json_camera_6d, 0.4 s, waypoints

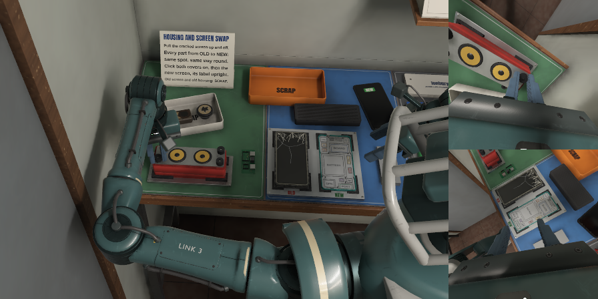R 327 -9 1134, -55 35 76, 36 -72 59, 57. L -154 16 1201, 0 63 78, -96 21 -17, 17. Base. Camera 1010, 0 -63 -77
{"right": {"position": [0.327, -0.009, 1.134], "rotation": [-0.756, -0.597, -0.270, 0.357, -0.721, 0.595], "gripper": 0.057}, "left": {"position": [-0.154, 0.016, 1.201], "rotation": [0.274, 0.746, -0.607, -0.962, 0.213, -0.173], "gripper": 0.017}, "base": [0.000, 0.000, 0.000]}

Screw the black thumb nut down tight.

{"right": {"position": [0.327, -0.009, 1.134], "rotation": [-0.755, -0.597, -0.270, 0.357, -0.720, 0.595], "gripper": 0.057}, "left": {"position": [-0.154, 0.016, 1.201], "rotation": [0.842, 0.419, -0.338, -0.539, 0.656, -0.529], "gripper": 0.032}, "base": [0.000, 0.000, 0.000]}
